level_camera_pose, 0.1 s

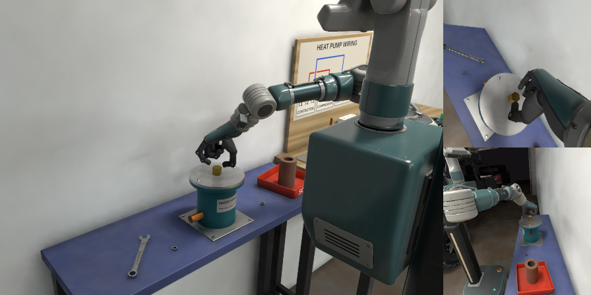R -3 456 978, -1 100 -2, -95 0 30, 19, tips 16 23 106, 17 71 108, 7 44 74, -10 40 66, -21 39 59. Camera 1407, 1 38 93, 100 -2 0
R499614495499600498405500530019t500500500i500500500m500500500r500500500l500500500

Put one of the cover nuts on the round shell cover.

R499612495499600498405500530020l501500500
